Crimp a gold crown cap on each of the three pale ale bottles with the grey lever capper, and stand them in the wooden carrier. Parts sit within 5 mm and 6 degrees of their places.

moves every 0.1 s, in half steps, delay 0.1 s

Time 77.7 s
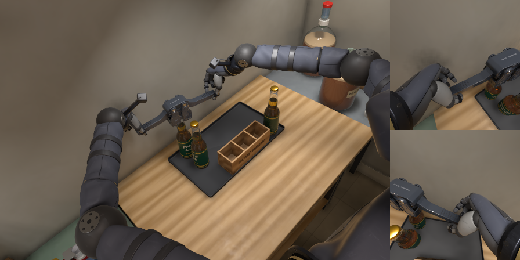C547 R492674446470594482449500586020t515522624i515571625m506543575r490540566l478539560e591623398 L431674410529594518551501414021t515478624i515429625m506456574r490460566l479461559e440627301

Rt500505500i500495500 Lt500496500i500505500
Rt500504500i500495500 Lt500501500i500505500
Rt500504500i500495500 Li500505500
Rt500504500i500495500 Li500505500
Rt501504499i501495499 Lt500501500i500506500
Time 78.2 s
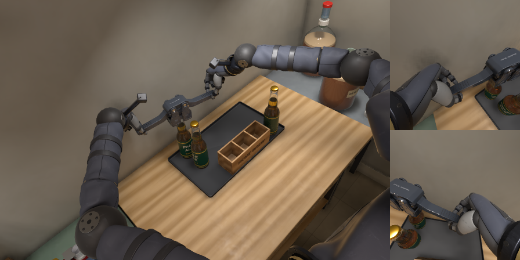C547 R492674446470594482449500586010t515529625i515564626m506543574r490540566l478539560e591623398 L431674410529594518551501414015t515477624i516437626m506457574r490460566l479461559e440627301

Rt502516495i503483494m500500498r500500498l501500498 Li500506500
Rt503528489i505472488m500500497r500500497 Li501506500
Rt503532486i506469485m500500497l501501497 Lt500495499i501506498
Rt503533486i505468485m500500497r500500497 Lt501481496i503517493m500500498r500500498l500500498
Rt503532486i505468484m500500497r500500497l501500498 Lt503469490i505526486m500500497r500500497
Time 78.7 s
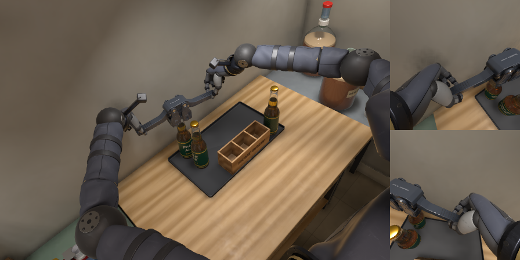C547 R492674446470594482449500586007t515531624i516562625m506544571r490540563l479540557e591623398 L430674410529594518551501414013t515477624i516443626m506457574r490460566l479461559e440627301

R502490499m500500497r500500497l500500498 L500490497t503466488i506530483m500500497l501500497
R503468500m500500497r500500497l500500498 L498468497t503466487i506531483m500500497r500500497e496482498
R503448500 L497446500m500500497r500500497l501499497e496470501
R500436497t504532486m500500497r500501497l500501498 L503436500m500500497r500500497e497468502
R494428492 L510428500m500500497r500500497l500500498
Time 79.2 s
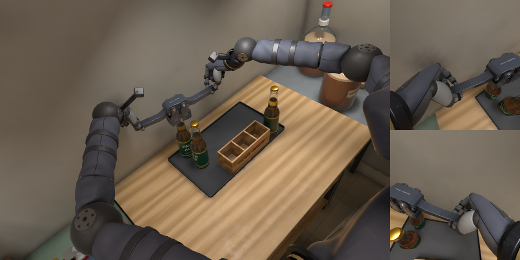C547 R492667447470594482449500586007t515531624i516562625m507544567r490540559l479540554e592620399 L430668410529594518552501414010t515475624i516443625m506456569r490460561l479460555e439624300

R485424486m500500497l500501498 L519424506t504467488m500500497r500500497l500500498
R475428483 L528426514
R469434481m500501498r499501499l500501499 L533432518m500500497r500499498l500499498
R473436483e474464492 L529434516
R483430490e481462491 L519432509
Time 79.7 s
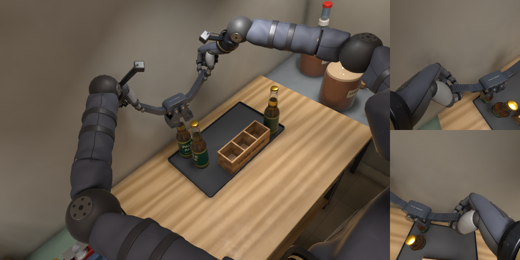C547 R486648443471594483449500586007t515531624i516562625m507544563r490541557l478541552e588612398 L436649413529594518551501414010t515475624i516443625m506456565r490459558l479460552e440615303

R497428490r500502499l500500499e494466495 L516430498m500499498r499499499l500499499
R513432483500498503500e517468500 L521432485
R531444468500496503500 L535444467499498498500
R554470451500496500500 L554470446r500499499e474480447
R560490444500496500500 L563490437502498499500
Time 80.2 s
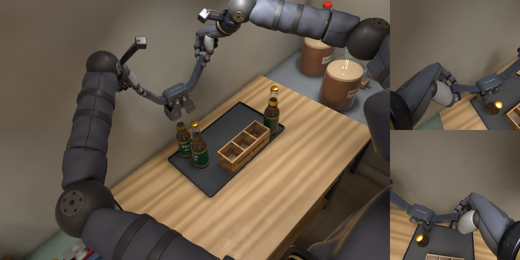C547 R489632438470594482448499585007t515531624i516562625m507545563r490543556l478542551e590603397 L442632410529594518553500415011t515475624i516443625m506455563r490458557l478459551e441607303

R552500452498496501500 L553498444502498499500
R532500469 L535500463
R515502487 L515502484499498498500
hold
hold
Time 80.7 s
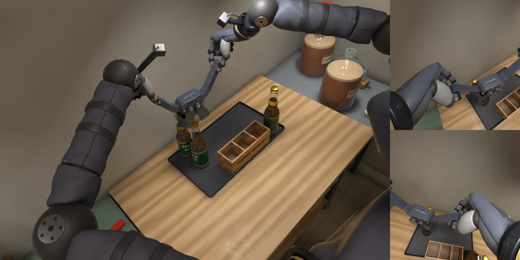C547 R499632429470594482446499584007t515531624i516562625m507545563r490543556l478542551e605602400 L453632399528594519555501416011t516475624i516443625m506455563r490458556l478459551e436606292

R502498499
hold
hold
hold
hold
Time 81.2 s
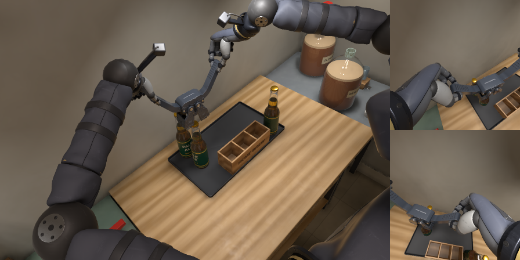C547 R499632429470594482446500584007t515531624i516562625m507545563r490543556l478542551e605602400 L453632400529594519555500416011t516475624i516443625m506455563r490458556l478459551e436606292

R502496499 L502496499
Rt506532486i506468485
L502494496502502499500
hold
hold
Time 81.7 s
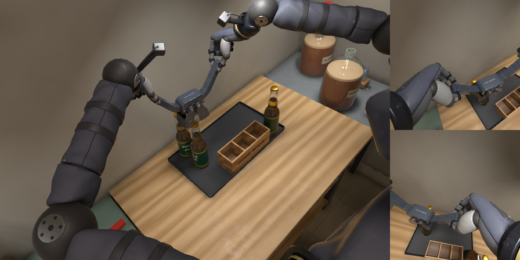C547 R499632429471594482446500584007t515531624i515562625m507545562r490543556l478542551e605602400 L453632399529594519554500416011t516475624i516443625m506455563r490458556l478459551e436606292

R502520499 L499520498
R502544499499500498500 L499542498500500500500
R500554500 L500554497
R500548500 L499550498
R503542500e508516501 L498540497
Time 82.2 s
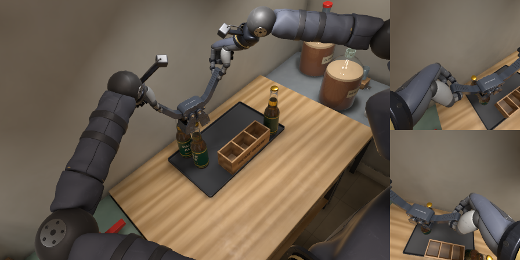C547 R499641429472594481446501584007t515531624i515562625m507545562r490543556l478542551e605606400 L453641399529594519554500416011t516475624i516443625m506455563r490458556l478459551e435609291

R506532501e510510500 L496530495
R511528505 L491528491e496508491
R516530508 L486532488
R522542514 L479542485
R527552517 L474552484
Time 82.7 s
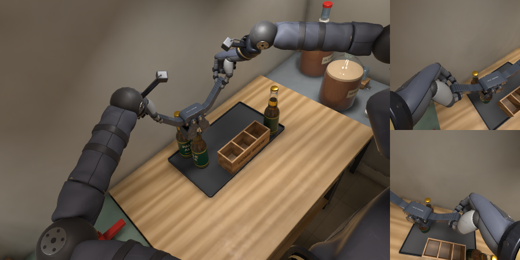C547 R501650430471594481446500584007t515531624i515562625m507545562r490543556l478542551e607609400 L450651398529594519554501416011t516475624i516443625m506455563r490458556l478459551e434613289

R522554514 L479554485499500498500
R516550508 L486548491
R508532504 L491532494
R504514502 L496514498
L499504498
